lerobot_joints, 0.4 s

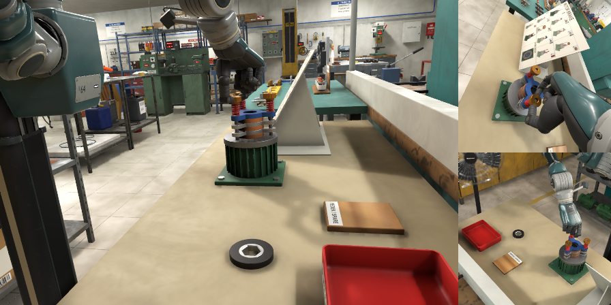R joints 132 53 -132 119 116 -38 -10, 461 -91 167, -1 0 -100, 49 87 -1, 10, tips 19 29 106, 18 64 108, 7 45 63, -10 42 56, -22 42 51. Torso joints 610. Base. Camera 484 -772 264, -6 96 -28, 100 5 -7
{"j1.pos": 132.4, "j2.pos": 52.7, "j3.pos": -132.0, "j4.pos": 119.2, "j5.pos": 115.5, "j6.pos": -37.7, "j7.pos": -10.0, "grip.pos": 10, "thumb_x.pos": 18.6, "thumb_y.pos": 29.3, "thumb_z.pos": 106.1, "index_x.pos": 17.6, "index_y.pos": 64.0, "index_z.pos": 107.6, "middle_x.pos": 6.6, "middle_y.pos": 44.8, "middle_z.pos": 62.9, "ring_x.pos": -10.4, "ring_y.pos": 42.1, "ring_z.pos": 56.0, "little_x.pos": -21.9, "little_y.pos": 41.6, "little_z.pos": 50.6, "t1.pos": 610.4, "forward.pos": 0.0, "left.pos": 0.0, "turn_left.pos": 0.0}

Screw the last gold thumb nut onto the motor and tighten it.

{"j1.pos": 141.3, "j2.pos": 47.7, "j3.pos": -139.6, "j4.pos": 128.4, "j5.pos": 82.3, "j6.pos": -37.5, "j7.pos": 50.1, "grip.pos": 0, "thumb_x.pos": 19.5, "thumb_y.pos": 46.0, "thumb_z.pos": 97.7, "index_x.pos": 21.6, "index_y.pos": 46.0, "index_z.pos": 98.5, "middle_x.pos": 6.6, "middle_y.pos": 44.8, "middle_z.pos": 63.0, "ring_x.pos": -10.3, "ring_y.pos": 42.9, "ring_z.pos": 55.7, "little_x.pos": -21.2, "little_y.pos": 40.8, "little_z.pos": 51.1, "t1.pos": 609.9, "forward.pos": 0.2, "left.pos": 0.0, "turn_left.pos": 0.0}
